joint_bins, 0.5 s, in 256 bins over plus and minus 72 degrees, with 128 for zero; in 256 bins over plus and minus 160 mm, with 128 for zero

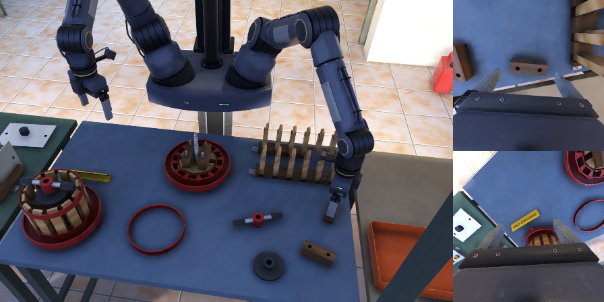R joints -18 12 -31 109 -16 58 31, 393 -309 247, -1 0 -100, 56 83 -1, 100. L joints 8 54 -26 69 3 51 41, 553 411 73, 0 0 -100, -91 40 0, 110. Torso joints 570. Base. Camera 1242 119 931, -71 -3 -70, -5 100 0

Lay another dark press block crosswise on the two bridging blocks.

128 128 128 128 128 128 128 233 129 129 128 128 128 127 128 255 128 128 128 128
